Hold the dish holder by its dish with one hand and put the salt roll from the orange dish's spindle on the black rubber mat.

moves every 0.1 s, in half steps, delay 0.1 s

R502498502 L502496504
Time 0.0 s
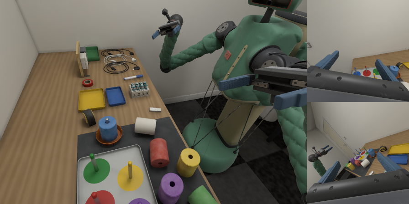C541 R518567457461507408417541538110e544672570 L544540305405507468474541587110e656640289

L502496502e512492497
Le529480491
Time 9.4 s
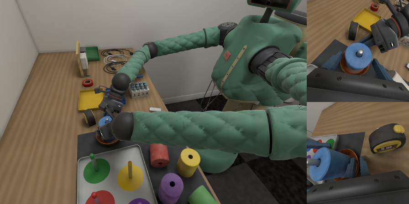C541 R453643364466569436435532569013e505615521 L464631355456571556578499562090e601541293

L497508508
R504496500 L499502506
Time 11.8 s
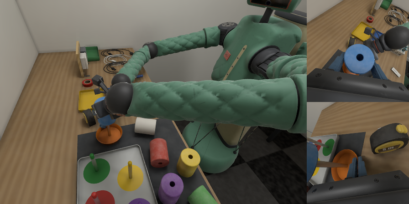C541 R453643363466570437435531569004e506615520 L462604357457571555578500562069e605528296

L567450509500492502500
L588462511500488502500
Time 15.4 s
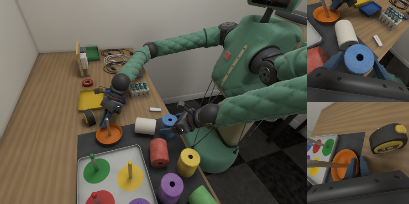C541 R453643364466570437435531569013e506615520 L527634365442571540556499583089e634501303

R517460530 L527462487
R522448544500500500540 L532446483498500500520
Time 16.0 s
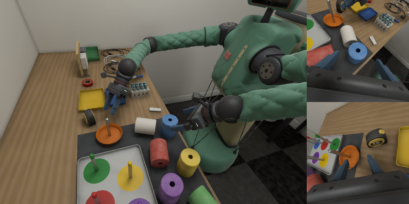C541 R459630375466570437435531569055e504610532 L536620360441571539556500583109e661504300

R517428532500500500534e496468519 L525424485e572514501
R512448521e497478508 L517442490e544512500
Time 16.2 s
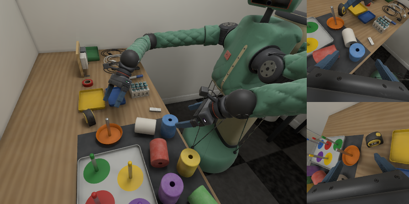C541 R462620381466569437435531569105e503605537 L540610357441571540556500583109e673504300

R505466514 L510464495e518508498
R503484506 L504484500e499508494
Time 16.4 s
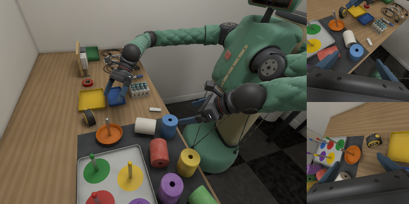C541 R463615382466569437435531569110e503602539 L542604356442571539556500583109e680505301

Le491508493
hold
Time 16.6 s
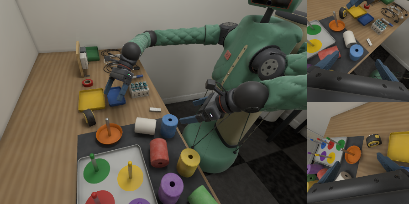C541 R463614383466570437435531569110e503601539 L542604356442571539556499583109e681505302

hold
hold
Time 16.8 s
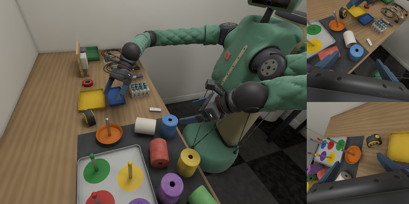C541 R463614382466570437435531569110e503601539 L542604355442571539556499583109e681505302

L502496502
R500496504
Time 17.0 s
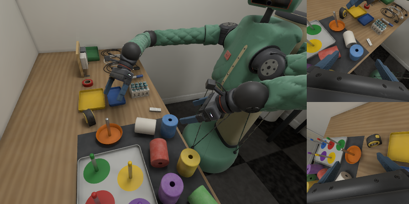C541 R463614382466570437435531569110e503601539 L542604355442571539556500583109e681505302

hold
hold
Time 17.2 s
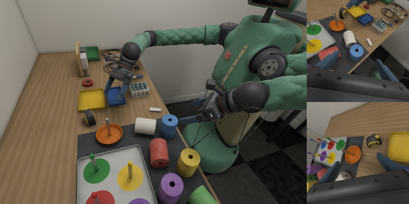C541 R463614383466570437435531569110e503601539 L542604355442571539556499583109e681505302

hold
hold
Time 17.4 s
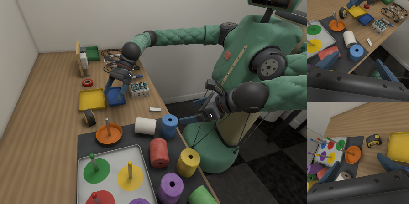C541 R463614383466570437435531569110e503601539 L542604355442571539556499583109e681505302

hold
hold
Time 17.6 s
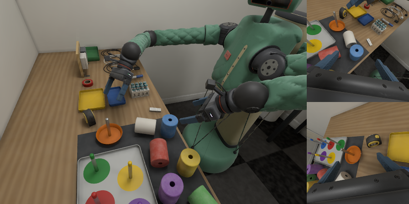C541 R463614383466570437435531569110e503601539 L542604355442571539556499583109e681505302

hold
hold
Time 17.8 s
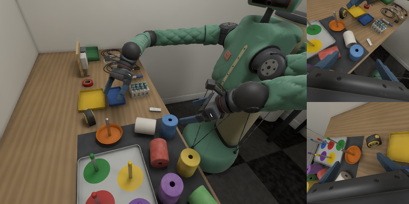C541 R463614383466570437435531569110e503601539 L542604355442571539556499583109e681505302

done
